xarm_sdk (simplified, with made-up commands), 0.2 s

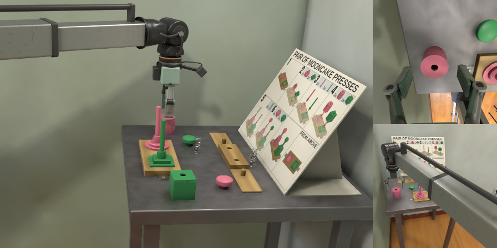R 855 404 69, 0 0 -100, -1 -100 0, 74. Camera 664 -943 512, 17 93 -33, 98 -16 7
arm.set_servo_cartesian([854.8, 403.6, 69.3, 179.9, 0.1, -0.4])
arm.set_gripper_position(659)

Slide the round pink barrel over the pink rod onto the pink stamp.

arm.set_servo_cartesian([854.8, 403.6, 61.3, 179.9, 0.1, -0.4])
